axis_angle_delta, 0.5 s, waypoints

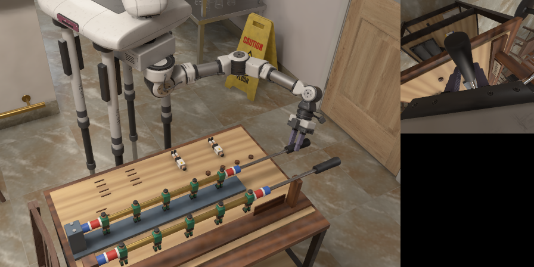R 802 206 123, 13 -52 -84, 88 -32 34, 31. Base. Camera 1338 -1047 1371, -47 57 -68, 75 66 4

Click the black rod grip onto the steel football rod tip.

position: -0.8 -2.2 0.0; rotation: -0.62 0.37 -0.69 0.1; gripper: 0.0
base: 0.0 0.0 0.0
